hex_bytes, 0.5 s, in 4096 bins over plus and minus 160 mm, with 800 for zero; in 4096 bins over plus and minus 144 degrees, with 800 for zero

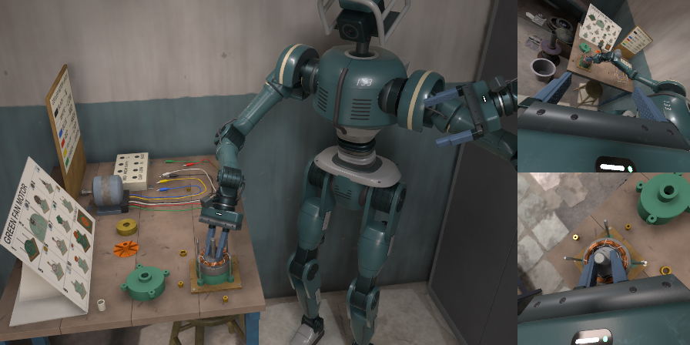R -121 890 1072, -21 82 -54, -93 0 37, 23. L 396 468 1015, -89 43 17, -2 -40 92, 110. Base. Camera 973, 0 51 86, 100 0 0

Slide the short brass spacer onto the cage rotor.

9AB8C4535800800800CA3800800800800800800000800800800
